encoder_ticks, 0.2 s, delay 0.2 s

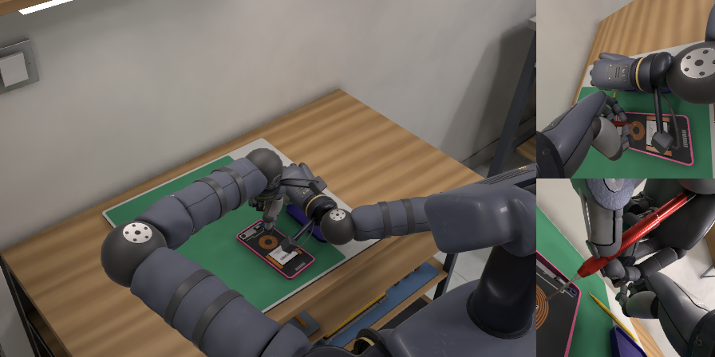R joints 68 18 -91 89 -21 -64 82, 688 14 835, 77 -5 -64, 62 31 72, 0, tips 35 65 102, 21 42 64, 5 40 64, -10 38 59, -22 38 55. L joints 100 34 -104 98 81 -60 34, 559 87 850, -14 14 -98, -82 54 19, 0, tips 18 -36 106, 18 -57 108, 6 -45 63, -11 -43 56, -22 -42 51. Torso joints 560. Base. Camera -283 470 1796, 69 -31 -66, -39 -92 2
2819,2256,1011,3059,1813,1325,2980,0,35,65,102,21,42,64,5,40,64,-10,38,59,-22,38,55,3189,2434,870,3168,2971,1366,2436,0,18,-36,106,18,-57,108,6,-45,63,-11,-43,56,-22,-42,51,560,0,0,2048

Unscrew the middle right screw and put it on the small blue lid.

2820,2257,1012,3060,1815,1325,2979,0,34,65,102,21,42,65,5,40,64,-10,38,59,-22,37,55,3120,2428,957,3046,3222,1339,1740,0,18,-44,102,20,-52,106,6,-45,63,-11,-43,55,-21,-42,51,560,0,0,2048
